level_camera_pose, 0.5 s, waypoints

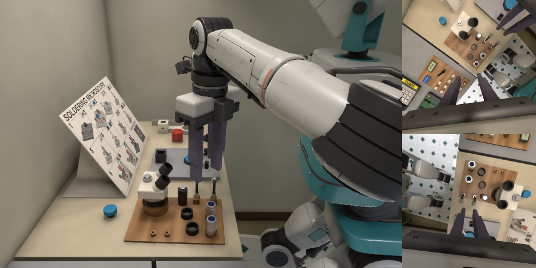R 19 387 676, 1 100 -4, -100 1 -5, 22. L 21 308 474, 0 100 1, 68 -1 73, 50. Base. Camera 535, 1 43 90, 100 -3 0
R505597419501600496400501495022 L505577368500600501568499573050 B500500500

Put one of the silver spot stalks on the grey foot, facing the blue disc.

R501606410500600495400501502022 L505575364500600500568500573050
